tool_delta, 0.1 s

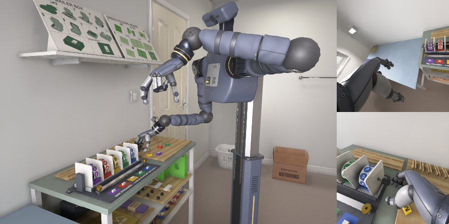R -163 428 1270, -22 87 -45, -90 0 44, 36, tips 15 21 125, 21 72 125, 4 72 125, -13 73 122, -28 75 109. L -23 77 738, 0 100 0, 96 0 29, 90, tips 15 6 124, 24 -99 125, 7 -99 125, -10 -40 66, -21 -39 60. Base. Camera 492, 0 16 99, 100 0 0

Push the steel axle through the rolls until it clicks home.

R513500506500500500499t500500500i499500500m500500500r500499500l500499500 L500500500500500500499t500500500i500500500m500500500r500500500l500500500 B500500500
